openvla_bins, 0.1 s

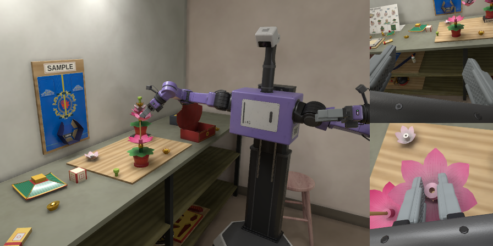R -231 -43 1568, -71 64 29, 14 -27 95, 21. L 485 -25 1016, -94 4 34, 34 11 93, 94. Camera 1446, 2 -96 -27

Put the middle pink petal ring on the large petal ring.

129 126 111 128 120 126 42 128 128 128 128 128 128 255
